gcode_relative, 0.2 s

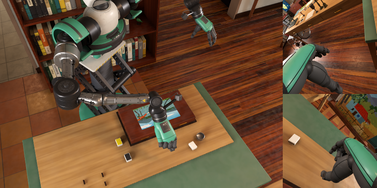R 614 -277 92, -1 0 -100, 89 -46 -1, 36, tips 15 12 124, 15 81 125, 6 43 74, -10 41 66, -22 39 60. L 448 342 148, 1 0 -100, -100 -1 -1, 96, tips 15 12 123, 21 -106 124, 4 -106 125, -13 -107 122, -28 -104 102. Base. Camera 813 -749 1075, -35 50 -79, 81 58 0

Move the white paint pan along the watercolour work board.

T1 G91 G1 X32.7 Y33.5 Z-0.3 A-0.5 B0.2 C1.1 S35.6
